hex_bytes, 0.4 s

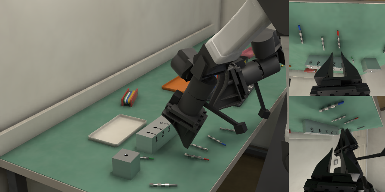R 180 439 971, -91 36 -21, 18 -11 -98, 26. L 110 513 916, -34 90 27, -43 11 -90, 24. Camera 1354, 0 39 92, 100 1 0

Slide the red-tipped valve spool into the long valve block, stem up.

7EE7FE8038037F2801A8288D8118627A5861807ACA
